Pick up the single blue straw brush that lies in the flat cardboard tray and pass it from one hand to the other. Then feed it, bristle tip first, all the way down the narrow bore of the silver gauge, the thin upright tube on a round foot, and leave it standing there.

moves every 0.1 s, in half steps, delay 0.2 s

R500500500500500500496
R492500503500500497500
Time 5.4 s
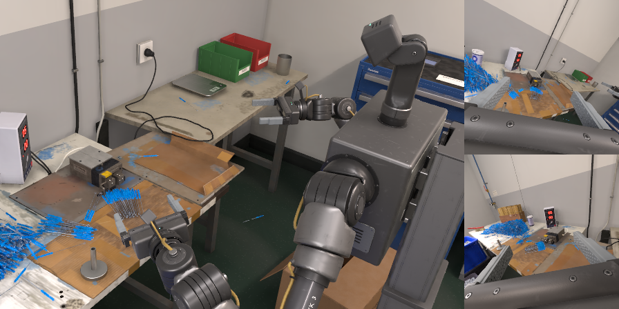C531 R539685626401507484484496599110e648723624 L469676475458507590588481543110e539714395

R477504509500502492490
R453508519503504483500
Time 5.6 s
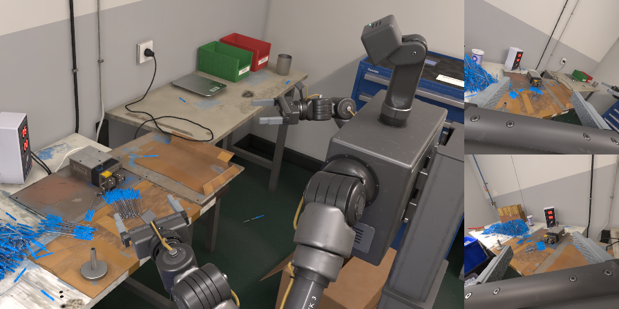C531 R538685626402508484484496599106e647723624 L469676475458507590588481543110e539714395

R428512527503506475489
R410514534503508466500
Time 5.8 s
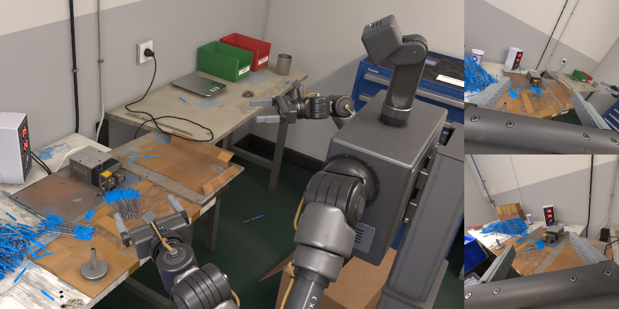C531 R534686627402513486485496599098e643721628 L469676475458507590588481543110e539714395

R400516539503510463491
R400516539503510460500e394406570
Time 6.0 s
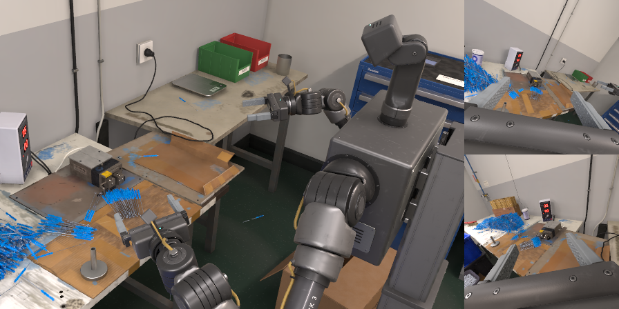C531 R525687630403523488487497599087e634715635 L469676475458507590588481543110e539714395

R401516537501510462491e404388568
R401514543501512465500e400390550
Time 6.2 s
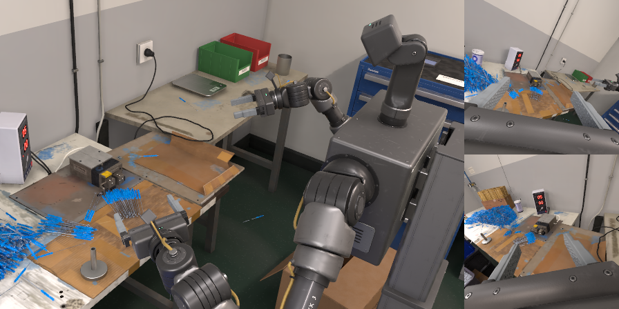C531 R515689634407535491489498599078e623707641 L469676475458507590588481543110e539714395

R401514543501512467493e398402529
R398514540500510475500e400420507
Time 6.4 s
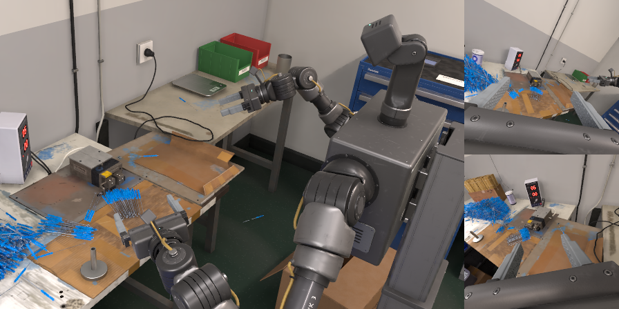C531 R505690638412547495493498600069e613696647 L469676475458507590588481543110e539714395

R396512540500510480493e402434493
R394512539499512484500
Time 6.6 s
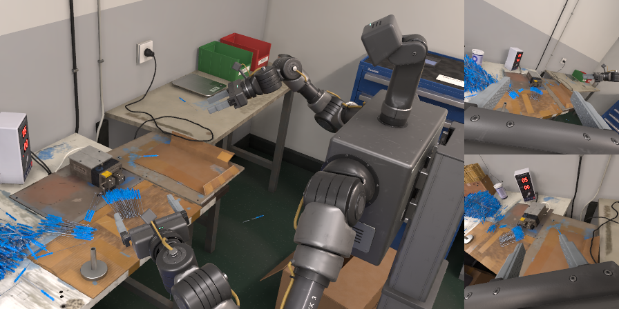C531 R495691642416555498496498600062e603687648 L469676475458507590588481543110e539714395

R396508540499512487494
R398508537499512487500
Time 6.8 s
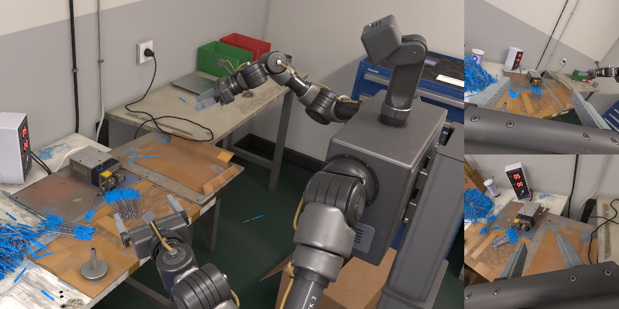C531 R484693646420559500500499600055e593682646 L469676475458507590588481543110e539714395

R401508534500510489500
R419508527500508492500
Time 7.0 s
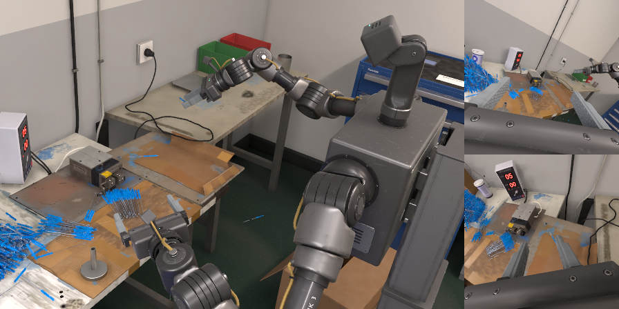C531 R474694650422563503503500600049e584675643 L469676475458507590588481543110e538714395

R442506521500506494500
R468502513500506497500
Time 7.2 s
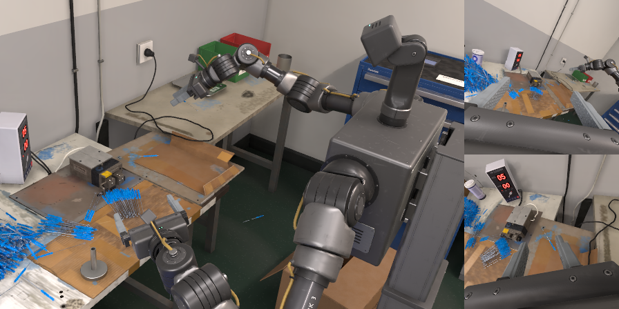C531 R465695653425566504506500600049e575668639 L469676475458507590588481543110e538714395

R486500506501504499497
hold
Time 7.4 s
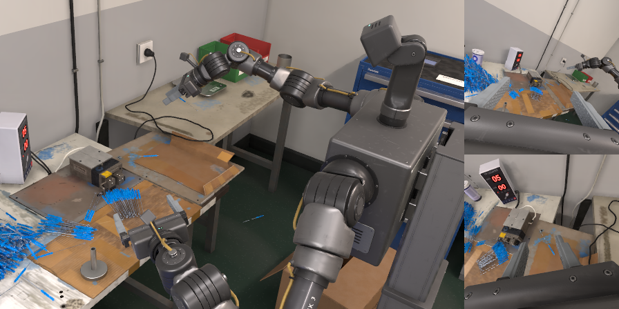C531 R461695655426567506508500600049e571664636 L469676475458507590588481543110e538714395

R500500500500500500500
hold
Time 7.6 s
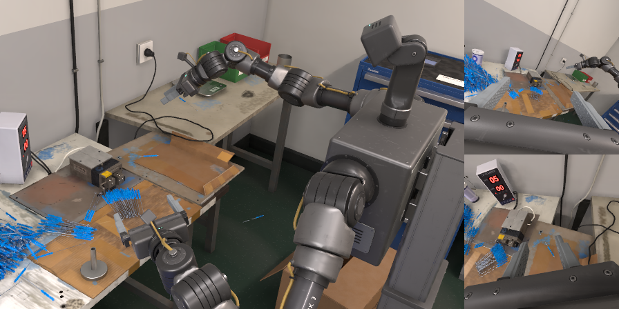C531 R461695655426567507508499600046e570664636 L469676475458507590588481543110e538714395

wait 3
R500506500 L500506500
R500518500e499520499 L500518500e501518501
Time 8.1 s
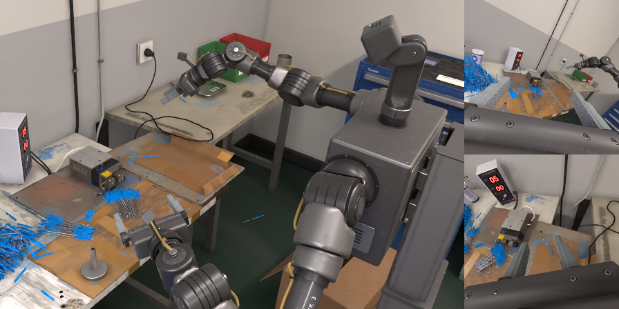C531 R461695655426567506508500600046e570664636 L469676475458507590588481543110e538714395

R500532500e499536499 L500532500e500534500
R500546500e500548500 L500544500e500546500
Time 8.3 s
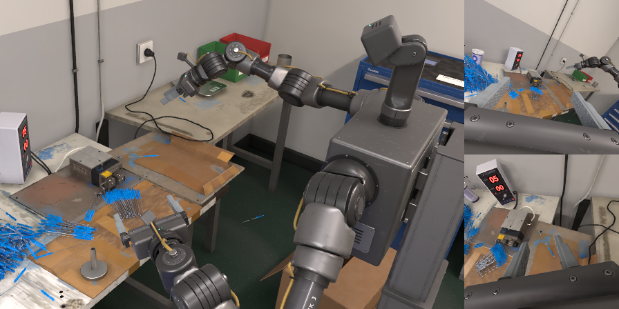C531 R461696655426567506508500600046e570664636 L469677475458507590588481543110e539714395

R500554500e500550500 L500552500e504548501
R500556500e503552500 L500556500e508550503
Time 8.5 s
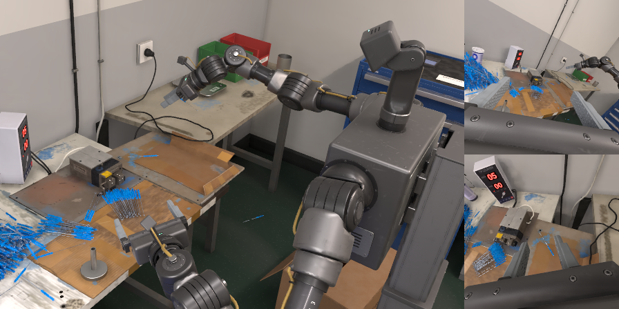C531 R461701655426567506508500600046e570670635 L469682475458507590588481543110e539720395

R500546500e500546500 L500548500e503546500
R500544500e500544500 L500544500e500544500
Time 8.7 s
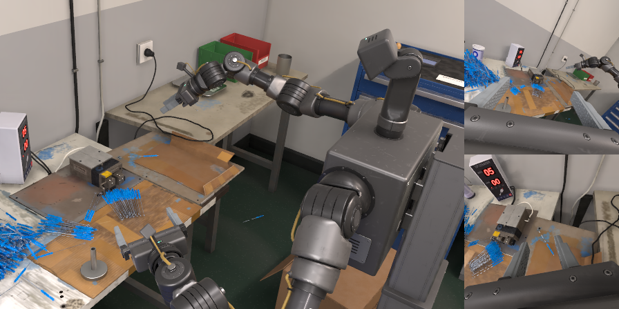C531 R461707655426567506508500600046e570675635 L469688475458507590588481543110e540725396

R501542499e500542500 L500542500e497544500
R501544499e500544500 L500544500e500544500
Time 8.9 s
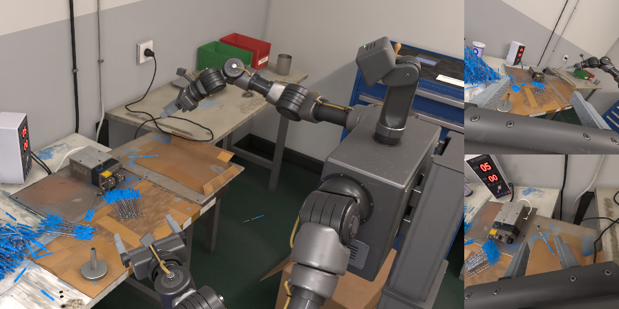C531 R461711655426567506508500600046e570680635 L469692475458507590588481543110e540729396

R501542501e500544500 L500542500e500544500
R501542501e499544499 L503542500e500544500
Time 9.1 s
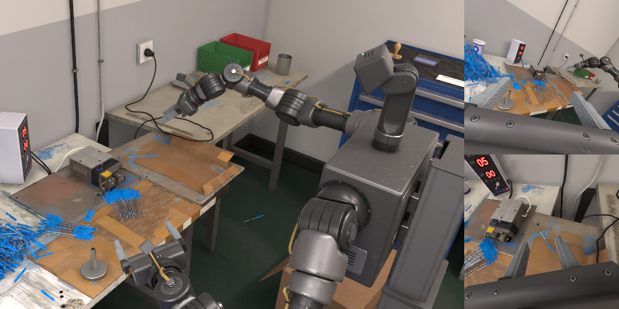C531 R461715655426567506508500600046e571682635 L469695475458507590588481543110e540732396

R500542500e499542499 L501542501e499544499
R499544499e500544500 L500544500e500544500
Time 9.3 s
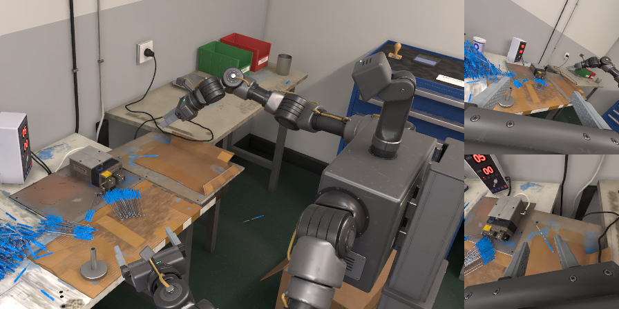C531 R461720655426567506508500600046e571689635 L469701475458507590588481543110e540738396

R500546500e500544500 L500544500e500544500
R501544501e500544500 L500544500e500544500
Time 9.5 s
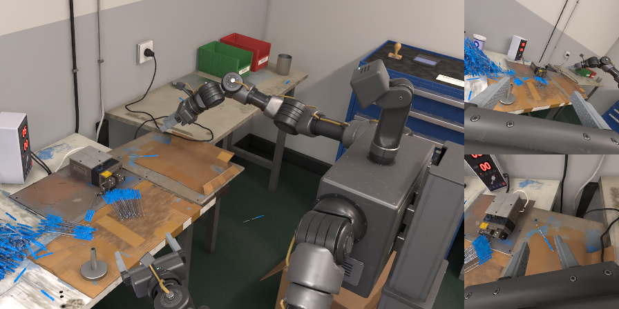C531 R461724655426567506508500600046e571693635 L469705475458507590588481543110e540742396

R501542501e500542500 L500542500e499544499
R500544500e500544500 L500544500e500544500
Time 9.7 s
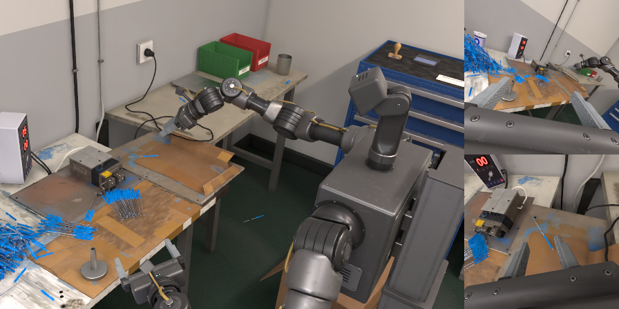C531 R461729655426567506508500600046e571697635 L469710475458507590588481543110e540747396

R500540500e499542499 L500540500e499542499
R500530500e497536500 L500532500e493536496
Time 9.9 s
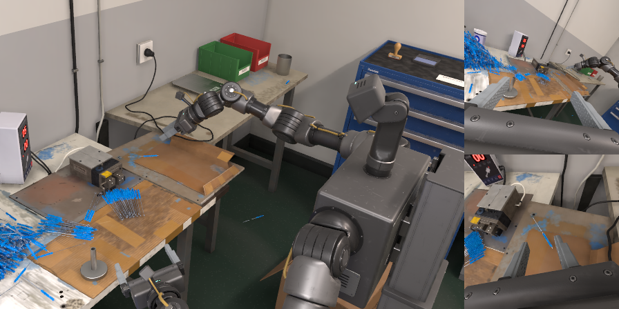C531 R461732655426567506508500600046e571700635 L469713475458507590588481543110e540749396

R500516500e497522500 L500518500e493524496
hold
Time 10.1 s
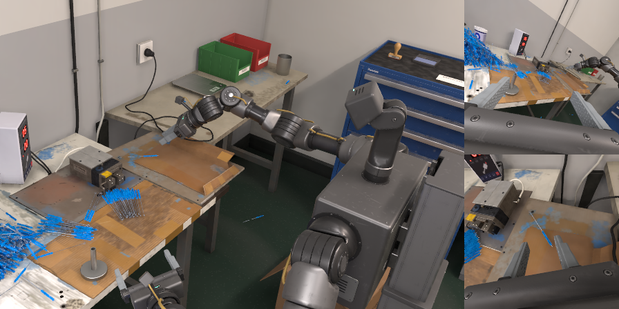C531 R461737655426567506508500600046e570706635 L469718475458507590588481543110e539755395

hold
L503500500
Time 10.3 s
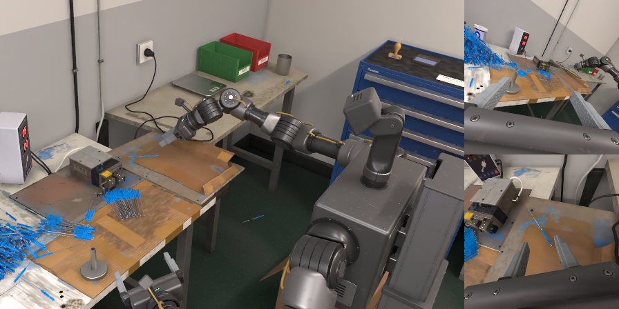C531 R461737655426567506508500600046e570707635 L469718475458507590588481543110e539756395

hold
hold
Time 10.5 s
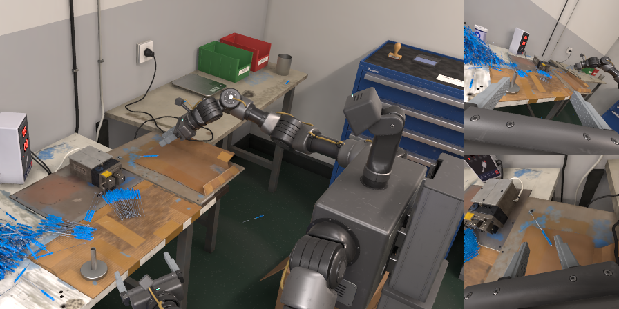C531 R461737655426567506508500600046e570707635 L469718475458507590588481543110e539756395

R492518500
R482536501
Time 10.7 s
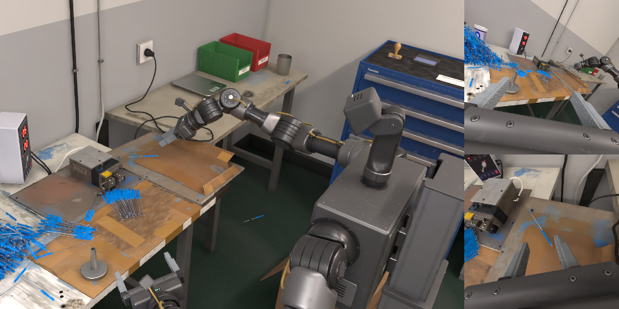C531 R461737655426567506508500600046e570707635 L469718475458507590588481543110e539756395

R469560500
R462570502
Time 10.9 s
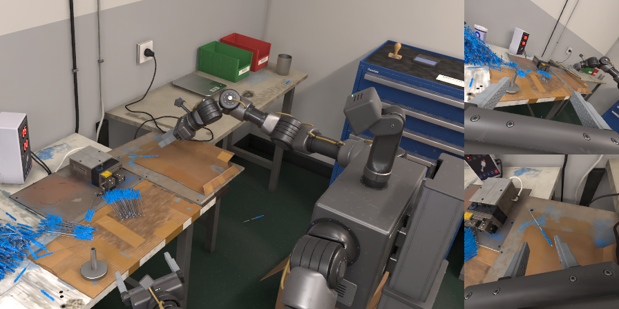C531 R459740655426567506508500600046e569707634 L469718475458507590588481543110e539756395

R469564503500500500500
R479548501
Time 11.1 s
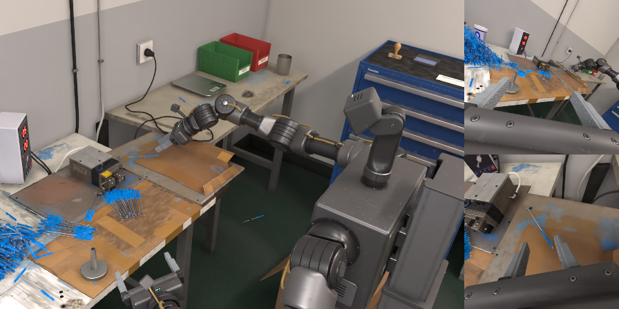C531 R456747655426567506508500600046e565707630 L469718475458507590588481543110e539756395

R487530501
R494520500500500500500
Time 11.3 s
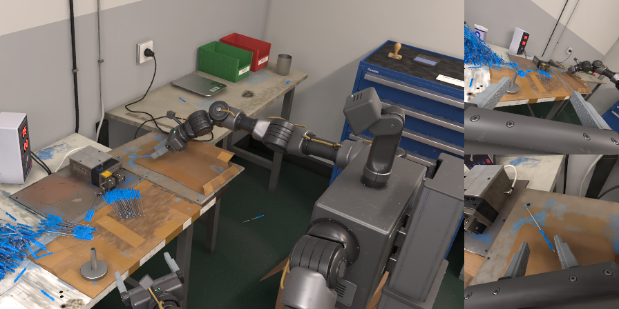C531 R453753655426567506508500600046e562706626 L469718475458507590588481543110e539756395

R497510500
hold
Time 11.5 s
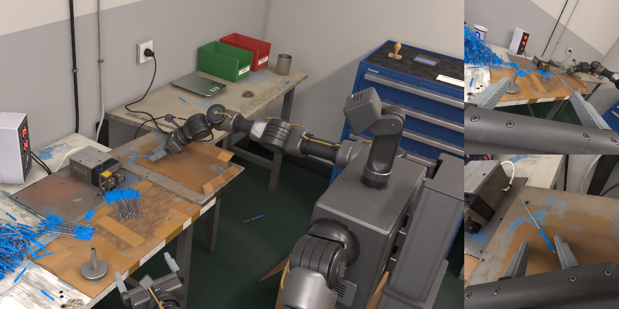C531 R453755655426567506508500600046e560704624 L469718475458507590588481543110e539756395

hold
R500506503500500500460
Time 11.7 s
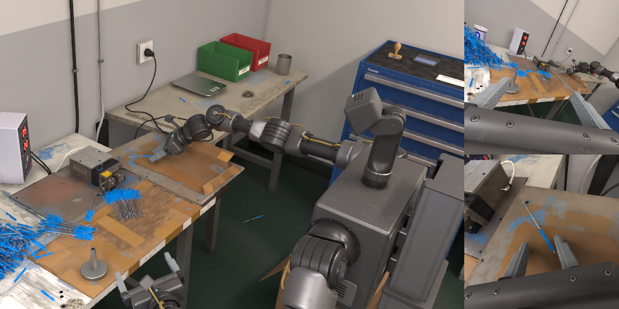C531 R453755655426567506508500600046e559704623 L469718475458507590588481543110e539756395

R500506503500500500460
R500506500500500500460
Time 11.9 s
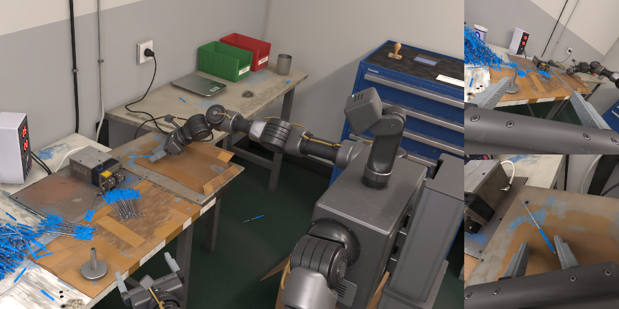C531 R453755655426567506508500600046e559704623 L469718475458507590588481543110e539756395

hold
hold
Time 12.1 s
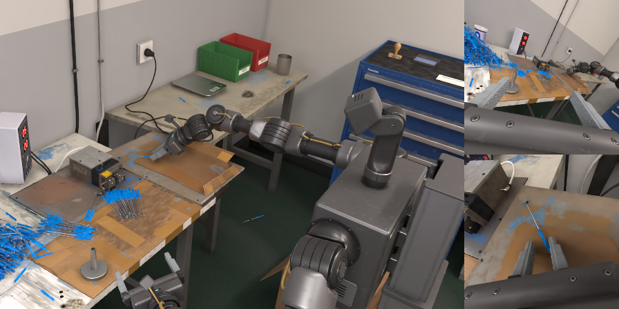C531 R453755655426567506508500600012e559704624 L469718475458507590588481543110e539756395

hold
hold
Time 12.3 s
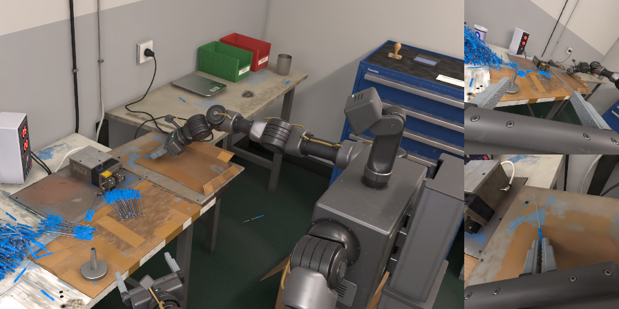C531 R453755655426567506508500600005e560705624 L469718475458507590588481543110e539756395

hold
R499490499499500499500
R500470494499498499500
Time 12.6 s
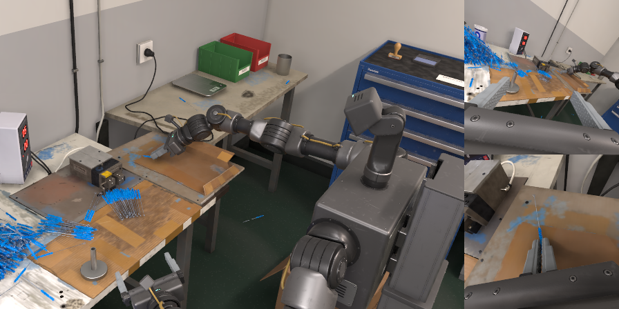C531 R453755655426567506508500600005e560705624 L469718475458507590588481543110e539756395

R499438479501490499500
R501416462504478496500
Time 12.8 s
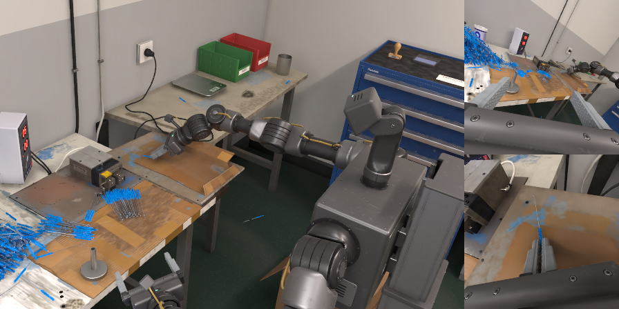C531 R452753655426567505507501600005e560703624 L469718475458507590588481543110e539756395

R501404436506468494500
R503408418506462491500 L499500499500500500497
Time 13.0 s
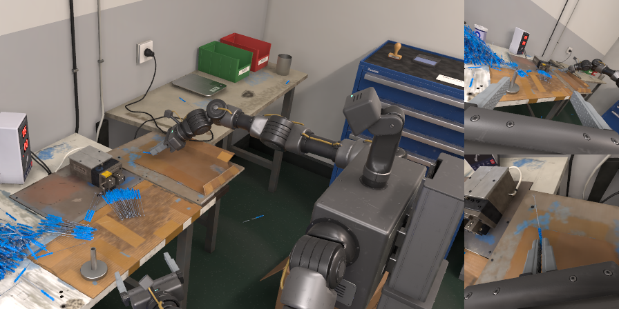C531 R452745652426568501501499600005e560699625 L469718475458507590588481543110e539756395

R502422407506460491500 L497502508497502500500
R504434397506460491500e467416445 L494504523492504500490
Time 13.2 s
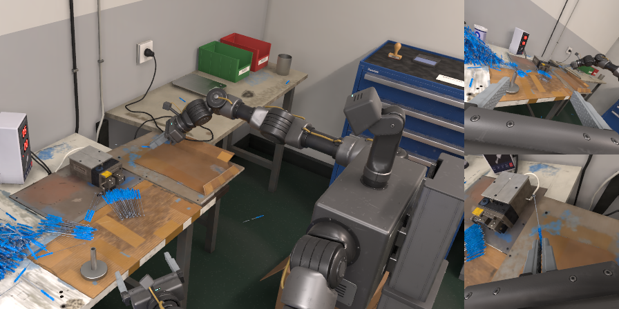C531 R452736644428570494488497599005e558692623 L469718475458507590588481543110e539756395

R504458385506460491500e476452453 L489508545484508499500
R504478377506460491500e480476458 L483508565480514497491
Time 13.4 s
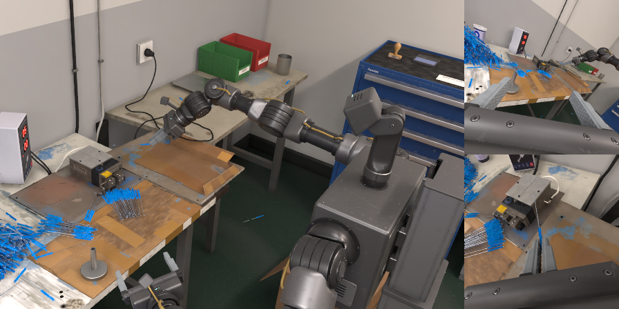C531 R452728634432571486475495597005e555683618 L468719477459509591589482542100e536755395

R504490374504460493500e480486458 L479512584475518497500
R505490373506460494500e476478448 L478514593470520499490
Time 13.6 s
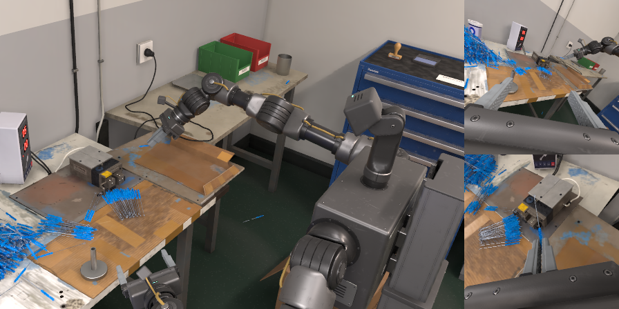C531 R453726625435573480465494593005e554681616 L467719481462514591590483540093e533753395

R505488373506460494500e473470434 L478514596467520502500
R505490376508460494500e474470429 L479514592467520502490
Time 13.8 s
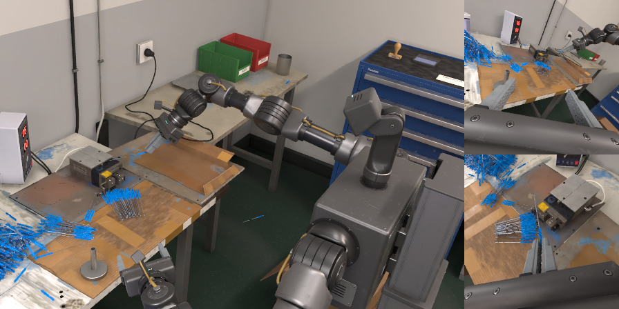C531 R453725609441575471449493586005e550678609 L464721493470525592593487534081e518743395

R508492376508458494500e480474432 L478514588467520502500
R509494377508458494500e484478439 L476514586469522503490
